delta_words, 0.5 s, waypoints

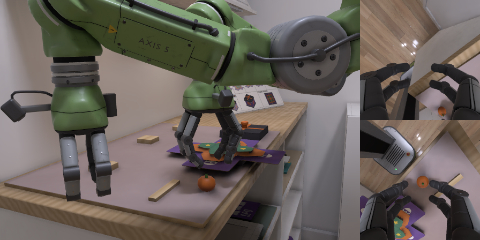R 51 190 626, 1 100 1, -95 1 -33, 43, tips 19 -31 147, 18 27 146, -18 27 146, -18 -28 147. L -135 181 441, 1 100 1, -35 -1 94, 38, tips 19 27 130, 18 -27 131, -18 -27 131, -18 27 130. Base. Camera 1124, 0 18 98, 100 2 0

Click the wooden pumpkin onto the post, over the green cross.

R left 3 up 1 near 10 tipleft 1 close 4t500504500i500500500m500500500r500500500 L left 8 up 1 near 21 tipnear 1 close 1t500500500i500500500m500501500r500501501 B500500500
